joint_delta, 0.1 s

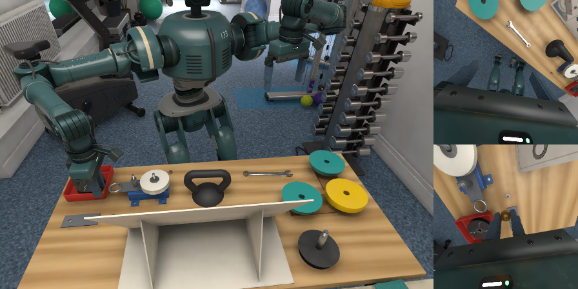R joints 46 89 -47 106 -91 88 -50, 369 -474 113, 2 0 -100, 92 -40 2, 21. L joints 111 31 -81 101 -68 106 -106, 403 103 312, 0 0 -100, 0 -100 0, 110. Torso joints 376. Base. Camera 935 -423 655, -68 38 -63, 49 87 0

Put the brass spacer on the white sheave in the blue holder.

R500482506580492514593479 B500500500
